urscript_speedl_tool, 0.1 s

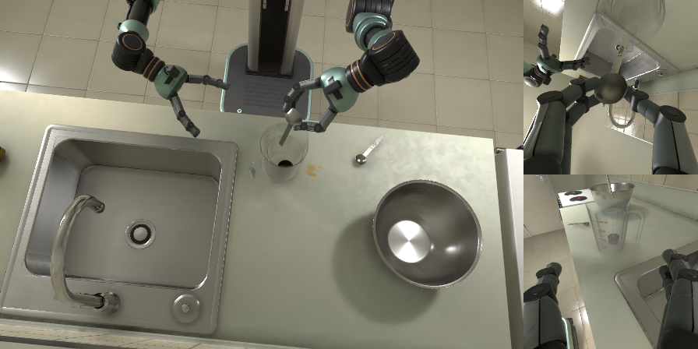R -97 983 510, 82 34 -46, -49 0 -87, 126, tips 0 -75 145, 12 74 146, -12 73 147. L 102 829 416, -70 69 -18, 39 16 -91, 26, tips 0 23 145, 12 -21 146, -12 -18 147. Camera 1284, 4 95 32, 100 -4 0

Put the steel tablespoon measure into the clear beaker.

speedl(in_tool([0.000, 0.000, 0.000, 0.00, 0.00, 0.00]), a=5) # right
rq_move(0) # right
set_thumb([0.000, 0.000, 0.000]) # right
set_index([0.000, 0.000, 0.000]) # right
set_middle([0.000, 0.000, 0.000]) # right
speedl(in_tool([0.007, -0.001, 0.005, 0.00, 0.00, 0.00]), a=5) # left
rq_move(234) # left
set_thumb([0.000, 0.000, 0.000]) # left
set_index([0.000, 0.000, 0.000]) # left
set_middle([0.000, 0.000, 0.000]) # left
